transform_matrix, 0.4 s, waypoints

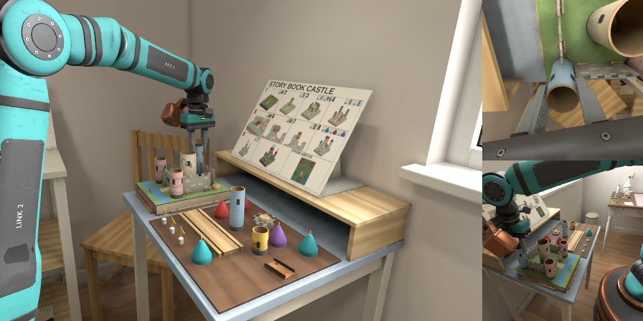R 504 501 133, 0 -1 -100, -89 -45 0, 35. Camera 335 -547 415, 28 91 -29, 96 -28 4
matrix: 0.453 -0.892 0.005 0.504 -0.891 -0.453 -0.010 0.501 0.011 0.000 -1.000 0.133; gripper: 0.035

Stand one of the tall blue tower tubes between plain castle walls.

matrix: 0.455 -0.891 0.003 0.504 -0.891 -0.455 -0.006 0.501 0.006 0.000 -1.000 0.132; gripper: 0.045
